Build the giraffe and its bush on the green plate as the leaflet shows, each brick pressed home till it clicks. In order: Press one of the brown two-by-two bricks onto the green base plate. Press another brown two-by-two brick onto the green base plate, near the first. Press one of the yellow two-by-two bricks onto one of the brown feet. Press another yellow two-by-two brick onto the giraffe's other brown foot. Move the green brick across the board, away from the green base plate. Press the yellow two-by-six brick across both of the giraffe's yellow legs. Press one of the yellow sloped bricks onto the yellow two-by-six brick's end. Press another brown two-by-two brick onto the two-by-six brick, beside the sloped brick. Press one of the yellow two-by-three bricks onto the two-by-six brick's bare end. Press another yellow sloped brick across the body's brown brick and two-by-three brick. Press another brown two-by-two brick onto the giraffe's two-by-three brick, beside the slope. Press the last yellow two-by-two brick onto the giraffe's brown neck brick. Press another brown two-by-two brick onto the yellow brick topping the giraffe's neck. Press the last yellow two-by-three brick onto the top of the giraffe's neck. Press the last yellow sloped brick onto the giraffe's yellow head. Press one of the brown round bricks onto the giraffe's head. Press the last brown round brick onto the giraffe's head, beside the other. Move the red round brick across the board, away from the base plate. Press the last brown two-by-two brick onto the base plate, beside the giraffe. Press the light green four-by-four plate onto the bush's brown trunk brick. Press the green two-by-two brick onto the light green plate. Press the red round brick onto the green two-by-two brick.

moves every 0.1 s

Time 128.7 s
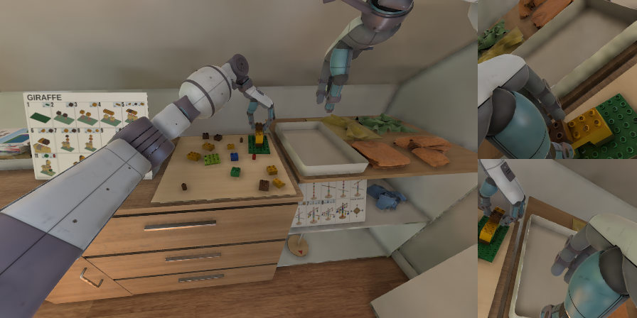C536 R560532356500600499522501598044t521526654i530590655m505590654e644506262 L527577421499600501400499506032t522470653i530418654m505418654e440555340

L491480495500496500500m500491500
L481477491500491500500t500503500i500495500
L470481487500486500500t500499500
L463488483499484500500
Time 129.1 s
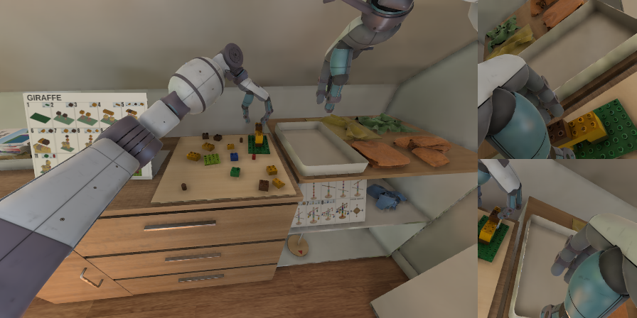C536 R560532356500600499522501598044t521526654i530590655m505590654e643506262 L520569417498600501400498495046t522476653i530409654m505409654e430555339

L460492481499483500500e444510487
L461493481499482499500e445508485
L461496481499482499500e448508483
L461497481499482499500
